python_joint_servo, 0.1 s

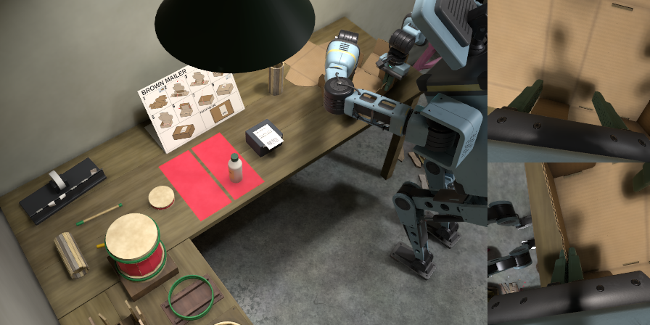R joints 115 30 -89 119 79 -80 -2, 424 -52 50, 0 18 -98, 100 -1 0, 2. L joints 120 14 -92 79 81 -81 -25, 593 31 48, 9 -5 -99, -100 0 -9, 88. Torso joints 259. Base. Camera -199 1354 1531, 42 -41 -81, -73 -69 -3
right.servo_j([2.002, 0.532, -1.561, 2.072, 1.385, -1.396, -0.027])
right.gripper.move(0.002)
left.servo_j([2.091, 0.251, -1.604, 1.374, 1.421, -1.407, -0.440])
left.gripper.move(0.088)
torso.move(0.259)
base.move(0.000, 0.000, 0.000)

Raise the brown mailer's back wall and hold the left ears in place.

right.servo_j([1.987, 0.529, -1.573, 2.059, 1.370, -1.385, -0.032])
right.gripper.move(0.000)
left.servo_j([2.116, 0.213, -1.622, 1.286, 1.401, -1.407, -0.479])
torso.move(0.258)
